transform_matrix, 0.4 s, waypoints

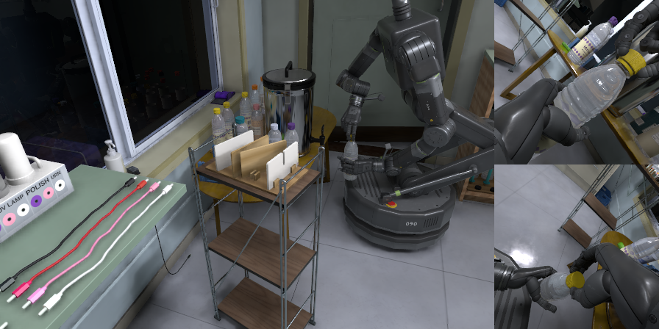R 264 70 545, 0 1 -100, 41 91 1, 21, tips 8 29 123, 23 63 125, 6 68 125, -10 43 56, -22 42 51. L 291 47 419, 74 -67 -3, -67 -74 -4, 30, tips 16 -18 125, 24 -74 129, 4 -51 116, -11 -50 117, -27 -88 109. Base. Camera 534 1560 1278, 13 -85 -51, -99 -12 -6
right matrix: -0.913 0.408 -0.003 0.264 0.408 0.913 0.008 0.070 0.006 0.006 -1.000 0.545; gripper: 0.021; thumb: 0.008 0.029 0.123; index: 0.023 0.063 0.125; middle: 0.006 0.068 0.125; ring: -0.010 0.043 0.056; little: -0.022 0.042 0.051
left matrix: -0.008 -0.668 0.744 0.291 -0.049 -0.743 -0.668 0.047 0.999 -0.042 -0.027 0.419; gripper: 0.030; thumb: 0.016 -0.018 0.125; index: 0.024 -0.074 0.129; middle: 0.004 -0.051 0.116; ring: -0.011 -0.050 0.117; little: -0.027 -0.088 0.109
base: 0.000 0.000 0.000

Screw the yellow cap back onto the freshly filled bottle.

right matrix: -0.799 0.601 -0.002 0.264 0.601 0.799 0.003 0.070 0.003 0.001 -1.000 0.545; gripper: 0.006; thumb: 0.023 0.060 0.111; index: 0.022 0.051 0.120; middle: 0.005 0.050 0.117; little: -0.021 0.041 0.051
left matrix: -0.010 -0.665 0.747 0.290 -0.050 -0.746 -0.664 0.048 0.999 -0.044 -0.025 0.420; gripper: 0.014; thumb: 0.017 -0.026 0.125; index: 0.024 -0.071 0.128; middle: 0.005 -0.049 0.115; ring: -0.011 -0.046 0.114; little: -0.027 -0.089 0.110
